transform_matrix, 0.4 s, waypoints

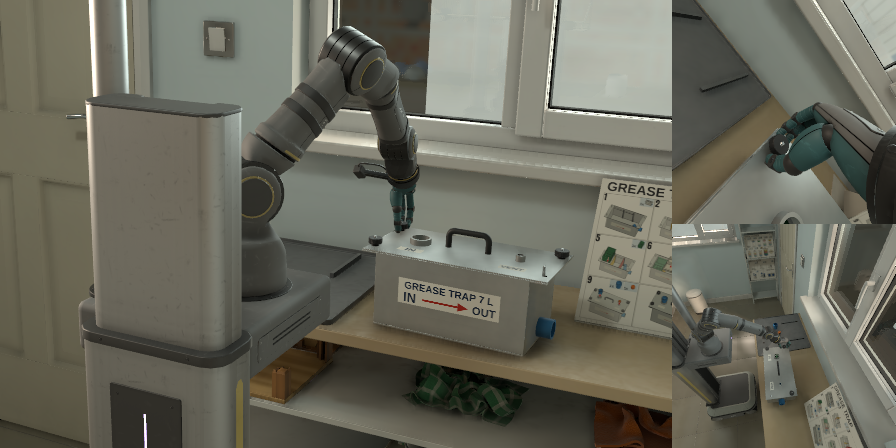R 553 -79 165, -2 -1 -100, 99 11 -2, 28, tips 13 19 104, 17 59 105, 3 59 105. Base. Camera -1167 -705 692, 88 39 -28, 42 -91 3
matrix: -0.114 0.993 -0.016 0.553 0.993 0.114 -0.013 -0.079 -0.011 -0.018 -1.000 0.165; gripper: 0.028; thumb: 0.013 0.019 0.104; index: 0.017 0.059 0.105; middle: 0.003 0.059 0.105
base: 0.000 0.000 0.000

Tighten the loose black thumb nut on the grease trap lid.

matrix: -0.737 0.676 0.001 0.554 0.676 0.737 0.000 -0.080 -0.001 0.000 -1.000 0.170; gripper: 0.023; thumb: 0.013 0.022 0.104; index: 0.018 0.055 0.105; middle: 0.003 0.055 0.105
